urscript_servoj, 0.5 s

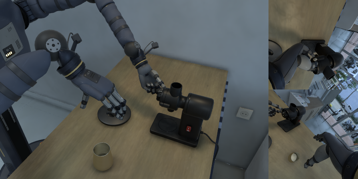R joints 77 53 -54 108 -119 92 -134, 568 -253 287, 0 0 -100, 100 0 0, 96, tips 15 -12 123, 21 106 124, 4 106 125, -13 107 122, -28 104 102. L joints 108 12 -146 74 52 1 -120, 739 21 167, 65 -76 -7, -14 -20 97, 9, tips 16 -30 124, 15 -65 125, 7 -43 74, -10 -40 66, -21 -39 59. Torso joints 731. Base. Camera 730 -697 717, -12 78 -61, 99 16 1
servoj([1.3439, 0.9174, -0.9496, 1.8847, -2.0717, 1.6003, -2.3444]) # right
rq_move(0) # right
set_thumb([0.015, -0.012, 0.123]) # right
set_index([0.021, 0.106, 0.124]) # right
set_middle([0.004, 0.106, 0.125]) # right
set_ring([-0.013, 0.107, 0.122]) # right
set_little([-0.028, 0.104, 0.102]) # right
servoj([1.8856, 0.2028, -2.5408, 1.2941, 0.9097, 0.0102, -2.0949]) # left
rq_move(232) # left
set_thumb([0.016, -0.030, 0.124]) # left
set_index([0.015, -0.065, 0.125]) # left
set_middle([0.007, -0.043, 0.074]) # left
set_ring([-0.010, -0.040, 0.066]) # left
set_little([-0.021, -0.039, 0.059]) # left
set_torso([0.731])
set_base([0.000, 0.000, 0.0000])

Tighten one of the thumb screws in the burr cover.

servoj([1.7152, 0.2992, -2.3719, 1.0492, 0.3098, 0.4541, -1.5622]) # left
rq_move(229) # left
set_thumb([0.015, -0.030, 0.125]) # left
set_ring([-0.010, -0.040, 0.065]) # left
set_base([0.000, 0.000, 0.0001])
